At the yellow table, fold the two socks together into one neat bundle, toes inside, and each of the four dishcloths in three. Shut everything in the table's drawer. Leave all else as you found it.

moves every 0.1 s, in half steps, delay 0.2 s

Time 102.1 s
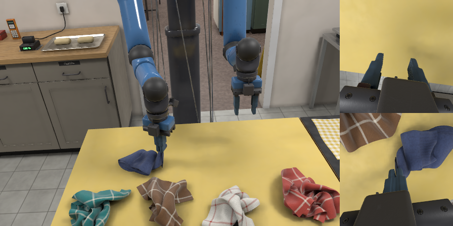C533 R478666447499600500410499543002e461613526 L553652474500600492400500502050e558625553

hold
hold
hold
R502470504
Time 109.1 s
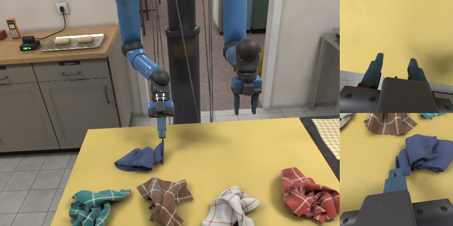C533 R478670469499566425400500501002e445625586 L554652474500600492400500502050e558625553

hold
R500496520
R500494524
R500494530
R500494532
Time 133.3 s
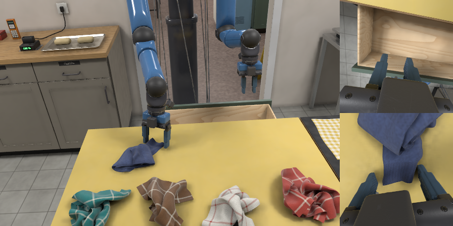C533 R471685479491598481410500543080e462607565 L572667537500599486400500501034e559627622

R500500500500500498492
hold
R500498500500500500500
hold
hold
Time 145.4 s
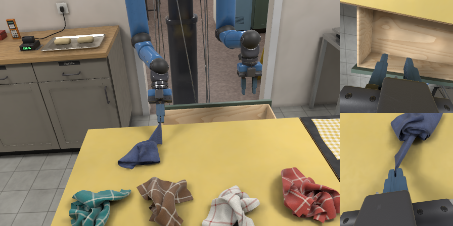C533 R476672496498572431400499502003e453626614 L571667535500599487400501501034e559627622

R510474534
R510472538
R510472538
R510472538
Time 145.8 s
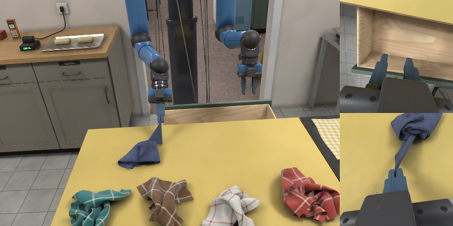C533 R476672497498572431400499502003e453626615 L571667535500599487400501501034e559627622

R510474536
hold
hold
hold
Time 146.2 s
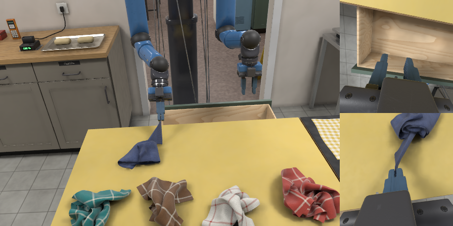C533 R476671499498572431400499502003e452626617 L571667535500599487400501501034e559627622

R510474534
R510472538
R510472540
R508474538
R508478530
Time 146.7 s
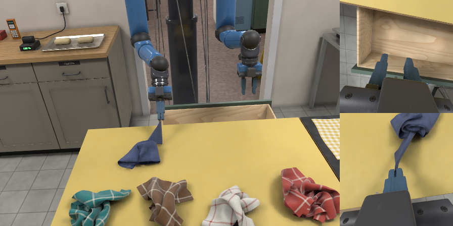C533 R477670500498572431400500502002e452627618 L571667536500599487400501501034e559627622

hold
hold
hold
hold
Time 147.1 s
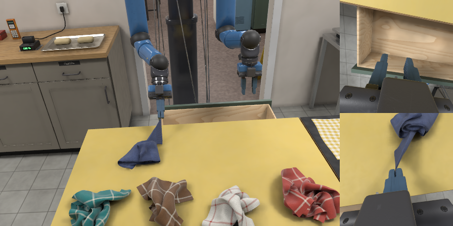C533 R476670501498572431400499502002e452627619 L571667535500599487400501501034e559627622

R510476532
R510474536
R510472538
R510472540
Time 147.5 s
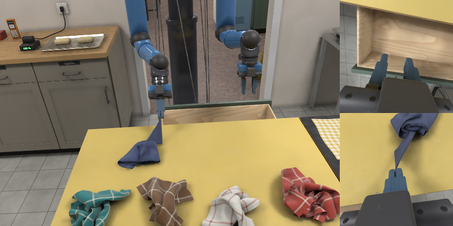C533 R476670501498572431400499502002e452627619 L571667535500599487400501501034e559627622

hold
hold
L502496508
hold
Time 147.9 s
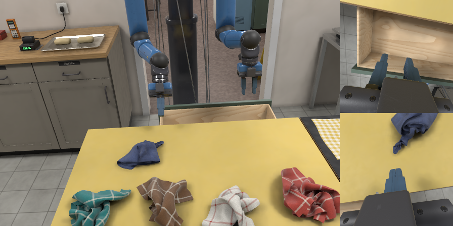C533 R477667506499572431400500501000e451626623 L571667536500599486400500501034e559626622

hold
R498504492
hold
hold
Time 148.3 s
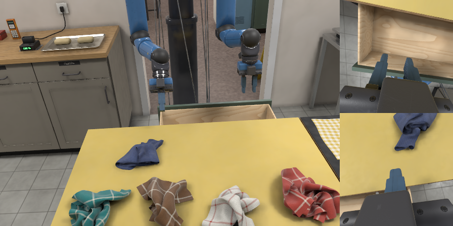C533 R478666507499572431400500501000e450627623 L572667537500599486400500501034e559627622

hold
R498500494504502500510
R492506482510506500522
R490510472516510498500
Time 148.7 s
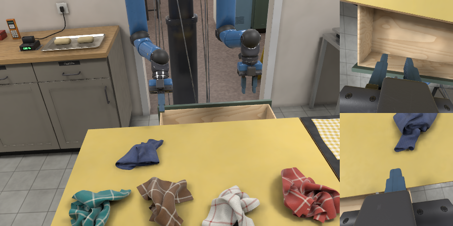C533 R478666507499572431400500501000e450627622 L572667537500599486400500501034e559627622

R488510468522510496536
R488510466524512496500 L500500500
R488512468522512498538
R488512468522512498500
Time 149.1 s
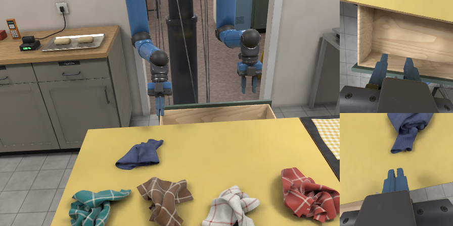C533 R475668501496580440400501507012e453626613 L572667536500599486400500501034e559627622

R488512468524514496519
R488514466524514494500
R488516464524514494509
R488518464526514496500
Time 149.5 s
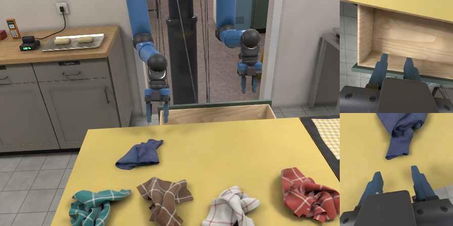C533 R472672493493590457402502519060e457622594 L572667537500599486400500501034e559627622

R488518464526516494509
R490520464524516494500
R490520466524516494504
R492514474520512494500
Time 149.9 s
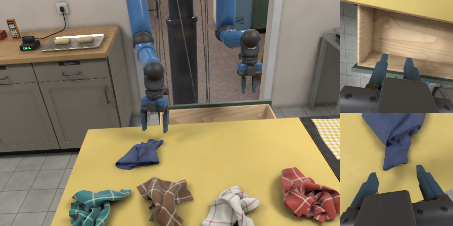C533 R470675486494596474404502529078e459617580 L572667537500599486400500501034e559627622

R494508482514508496500
R496504492
R500500498502502500500
hold
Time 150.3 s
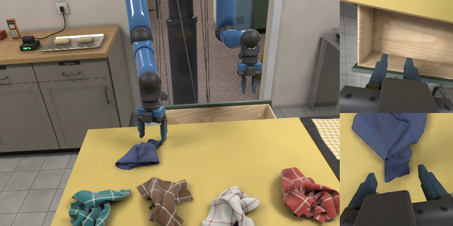C533 R468679480496599489408500538082e459607564 L572667536500599486400500501034e559627622

hold
R500504502
R502510502
R504514502502500498500
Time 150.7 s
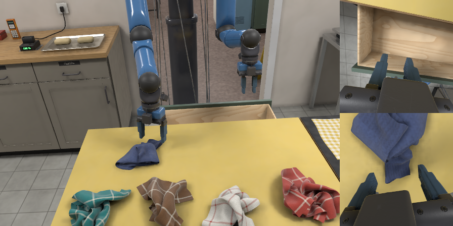C533 R468679480496599490408500539082e459605563 L572667537500599486400500501034e559627622

R506516500
R504518500504500498500
R504518500
R504512500
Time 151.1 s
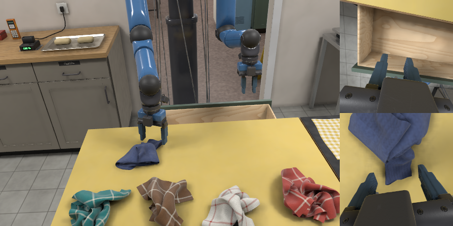C533 R469682480497600491408500539082e460604562 L572667537500599486400500501034e559627622

R504508500502498498500
R502504500
R500500500500500500500
hold
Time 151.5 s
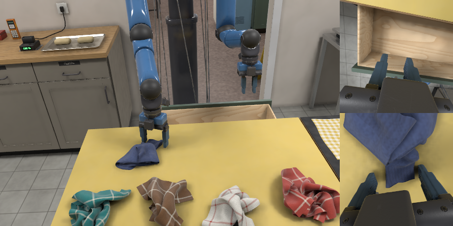C533 R470685480498600494408500538082e460601558 L572667537500599486400500501034e559627622

hold
R500500502500500500492
hold
R500500500
hold
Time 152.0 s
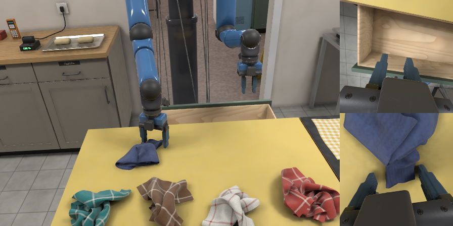C533 R470686480498600494408500538082e460602559 L572667537500599486400500501034e559627622

hold
hold
R500498500500500500492
hold
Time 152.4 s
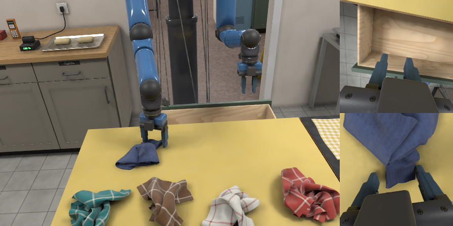C533 R470686480498600494408500538074e460602559 L572667537500599486400500501034e559627622

R500500500500500500491
hold
hold
R500498500500500500492
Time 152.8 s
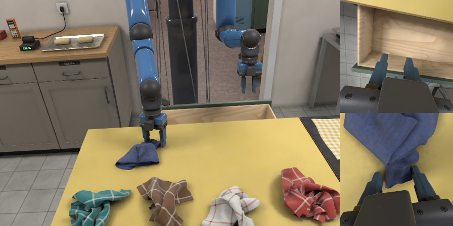C533 R470686480498600494408500538057e460601559 L572667537500599486400500501034e559627622

hold
R502500502
R502500502500500500490
R500500500500500500490
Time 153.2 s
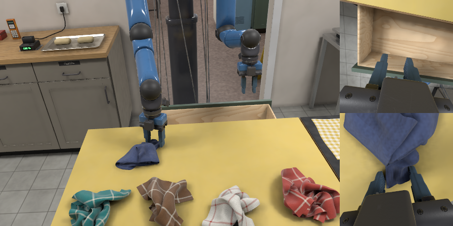C533 R470686480498600494408500538049e460601559 L572667537500599486400500501034e559627622

R500500500
hold
R500498500500500500490
R502498500500500500490
R502500500500500500490
hold
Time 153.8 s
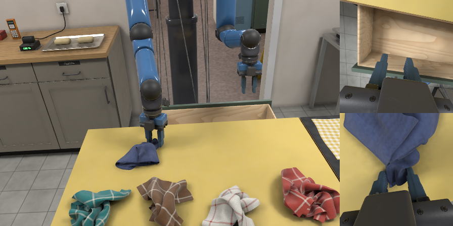C533 R470686480498600494408500538039e460601559 L572667537500599486400500501034e559627622

hold
R500498500500500500503
R500498500500500500493
hold
hold
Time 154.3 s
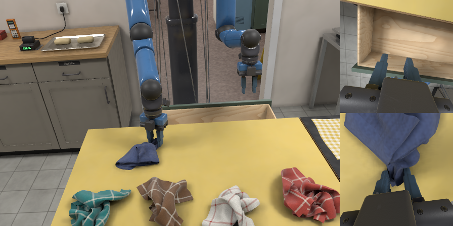C533 R470686480498600494408500538029e460601558 L572667537500599486400500501034e559627622

R500500500500500500504
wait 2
R500500502500500500492
R500500502500500500490
R502498500500500500490
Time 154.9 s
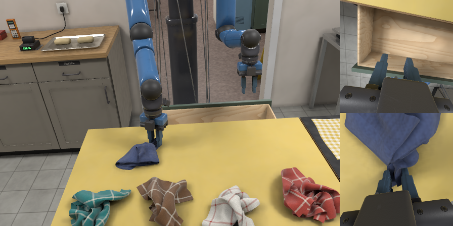C533 R470686480498600494408500538023e460601558 L572667537500599486400500501034e559627622

hold
hold
hold
R498500502500500500497
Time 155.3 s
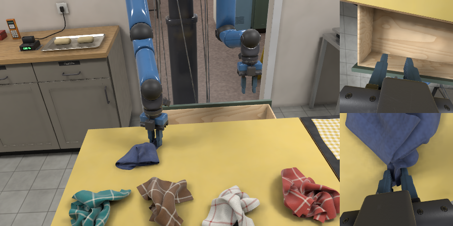C533 R471685480498600494408500538014e460601558 L572667537500599486400500501034e559627622

R500498502
R502496500
hold
hold
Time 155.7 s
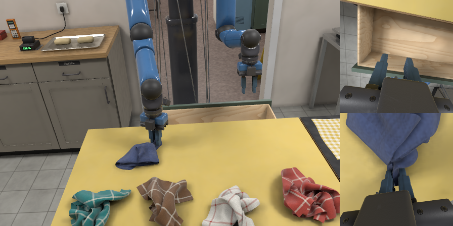C533 R471685480498600494408500538013e460602559 L572667537500599486400500501034e559627622

R500500502500500500496
hold
hold
R500498500
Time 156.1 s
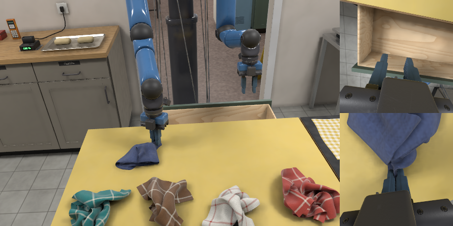C533 R471685480498600494408500538006e461602559 L572667537500599486400500501034e559627622

hold
R500500500500500500490
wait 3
R500498504500508500500
R500498506502518500500
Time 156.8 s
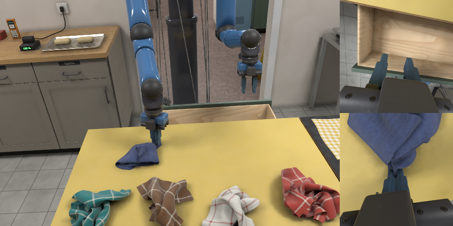C533 R471685480498600494408501538005e461602559 L572667537500599486400500501034e559627622

R502496506504524498500
R502494506506530496500
R502496508506534496500
R502496510504534498500
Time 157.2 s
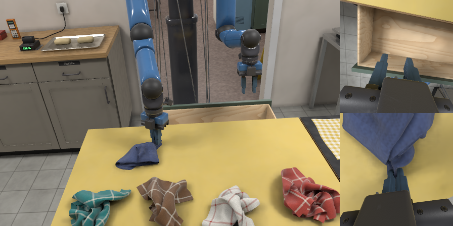C533 R471684481498600496414501551005e461601558 L572667537500599486400500501034e559627622

R502494510504534498500
R504496510504534498500
R502496510502534498500
R502496512502534500500
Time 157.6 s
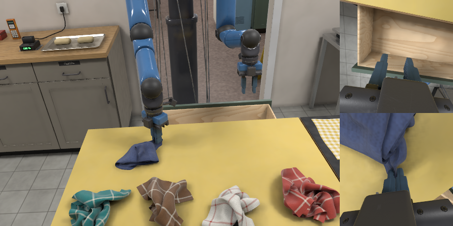C533 R472684482500600499428501570005e460601559 L572667536500599486400500501034e559627622

R504498514502534500500
R504496514502534500500
R504498516502534500500
R504498516502534498500
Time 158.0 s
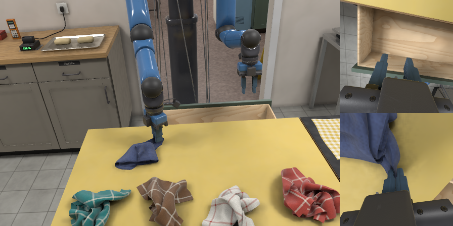C533 R473684484500600499452501588005e461604561 L572667536500599486400500501034e559627622

R504496518502534498500
R504496520502534500500
R504498522504534500500
R506496524506534500500
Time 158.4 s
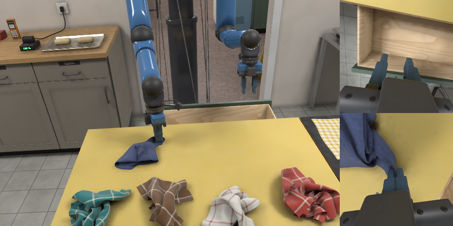C533 R473684485500600498473502596005e460605563 L572667536500599486400500501034e559627622

R506496524506526500500
R504496524504518500500
hold
R502498522506502498500
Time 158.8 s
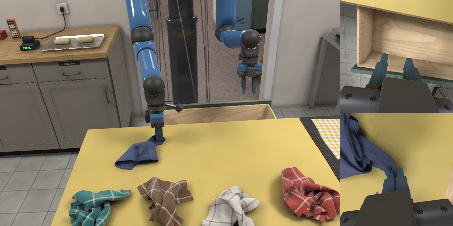C533 R474684486500600498497502600006e461607565 L571667536500599486400500501034e559627622

hold
hold
hold
R502496524
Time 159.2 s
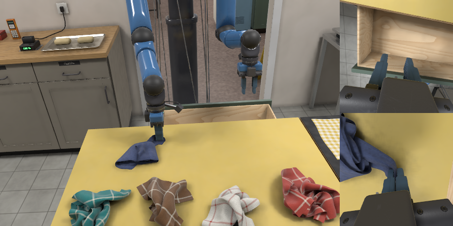C533 R474684486500600497501503600006e461607566 L571667536500599486400500501034e559627622

R502496526
R504498530
R504498532
R502498534
R502498538
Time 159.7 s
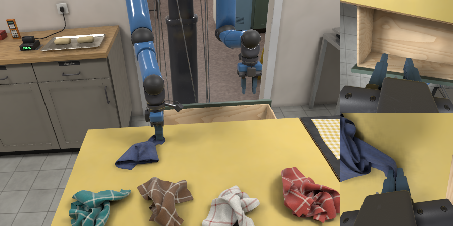C533 R474684487501600496501504600006e460608567 L571667536500599486400500501034e559627622

R504498536
R502500536
R502500536
R502500536
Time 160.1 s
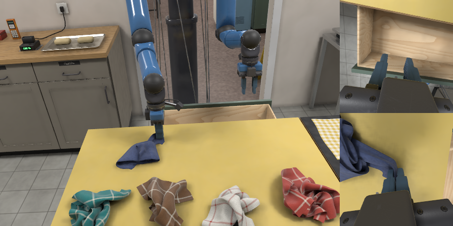C533 R475683488501600495500505600006e460611570 L572667536500599486400500501034e559627622

hold
hold
hold
hold
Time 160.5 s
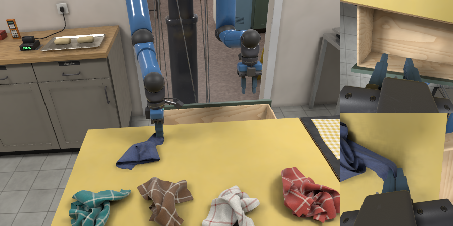C533 R474683490500600496501504600005e460611571 L571667536500599486400500501034e559627622

R504500526508500500500
R504500530
R502500532
R502500536
